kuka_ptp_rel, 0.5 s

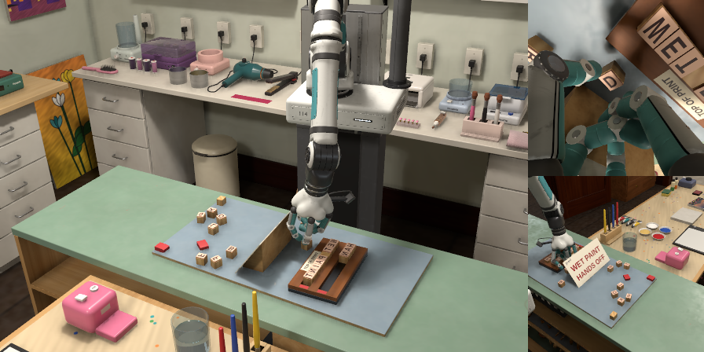R joints -14 41 109 -16 38 46, 527 76 55, -7 -20 -98, 95 -31 0, 29, tips 0 -37 146, -14 4 118, 9 13 148, -9 13 146, 20 7 91. Torso joints 723. Base. Camera 1795 496 927, -82 -34 -46, -37 93 -4

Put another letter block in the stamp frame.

PTP_REL {A1 0.37, A2 1.59, A3 -0.25, A4 -0.59, A5 -1.34, A6 0.34}
GRIP(29.0)
